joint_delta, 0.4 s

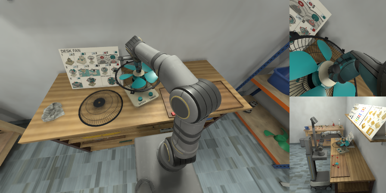R joints -2 8 20 89 -29 55 46, 524 112 226, 0 0 -100, 97 -26 0, 26, tips 14 20 105, 20 57 105, 6 58 105. Torso joints 492. Base. Head -9 53. Camera 13 148 607, 60 -9 -79, -15 -99 0

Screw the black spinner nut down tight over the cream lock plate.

R499500499509497492506485t500514497i499494499m500493498
